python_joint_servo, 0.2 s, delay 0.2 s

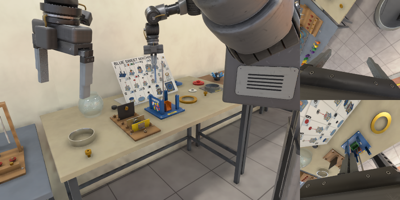R joints 109 37 -121 73 -74 32 4, 587 -361 237, -10 18 -98, -86 -51 -1, 3. L joints 150 55 -129 129 -81 20 -115, 423 402 382, 19 9 -98, -98 1 -19, 110. Torso joints 742. Base. Camera 71 676 497, 44 -82 -37, -89 -45 -7
right.servo_j([1.899, 0.646, -2.107, 1.274, -1.297, 0.552, 0.077])
right.gripper.move(0.003)
left.servo_j([2.614, 0.955, -2.250, 2.245, -1.412, 0.351, -2.008])
left.gripper.move(0.110)
torso.move(0.742)
base.move(0.000, 0.000, 0.000)

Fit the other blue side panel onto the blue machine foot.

right.servo_j([1.960, 0.764, -2.178, 1.517, -1.281, 0.506, -0.132])
right.gripper.move(0.000)
left.servo_j([2.615, 0.954, -2.250, 2.243, -1.413, 0.353, -2.009])
